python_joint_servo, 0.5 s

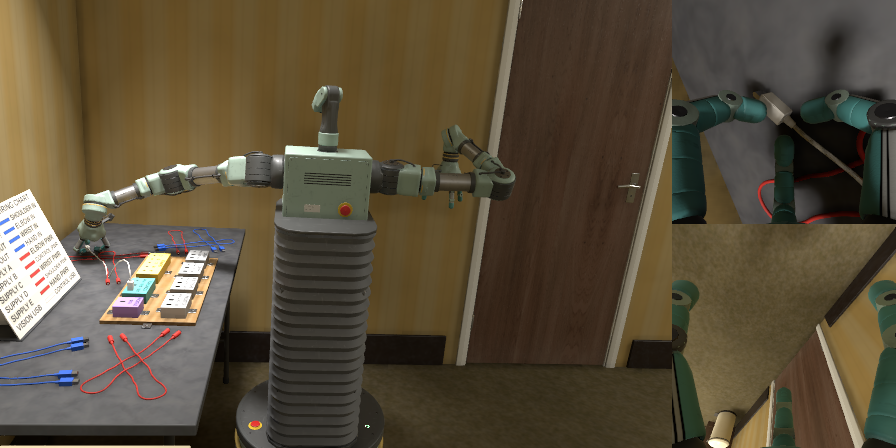R joints 97 100 -67 128 -134 150 150, 231 -473 274, 0 0 -100, 100 0 0, 142, tips 0 -82 147, 71 41 147, -71 41 147. L joints 70 54 122 54 -31 -80 -9, 260 852 12, 46 30 -84, 12 -95 -27, 32, tips 0 24 133, 21 -12 133, -21 -12 133. Torso joints 310. Base. Camera -1719 129 719, 96 -9 -27, -8 -99 7
right.servo_j([1.690, 1.750, -1.175, 2.239, -2.332, 2.619, 2.611])
right.gripper.move(0.142)
right.move_thumb(0.000, -0.082, 0.147)
right.move_index(0.071, 0.041, 0.147)
right.move_middle(-0.071, 0.041, 0.147)
left.servo_j([1.226, 0.942, 2.129, 0.946, -0.548, -1.396, -0.155])
left.gripper.move(0.032)
left.move_thumb(0.000, 0.024, 0.133)
left.move_index(0.021, -0.012, 0.133)
left.move_middle(-0.021, -0.012, 0.133)
torso.move(0.310)
base.move(0.000, 0.000, 0.000)

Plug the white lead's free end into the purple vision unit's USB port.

right.servo_j([1.690, 1.748, -1.174, 2.239, -2.333, 2.621, 2.613])
left.servo_j([1.197, 0.944, 2.152, 0.925, -0.544, -1.383, -0.155])
left.gripper.move(0.025)
left.move_thumb(0.000, 0.018, 0.132)
left.move_index(0.017, -0.010, 0.132)
left.move_middle(-0.017, -0.009, 0.132)
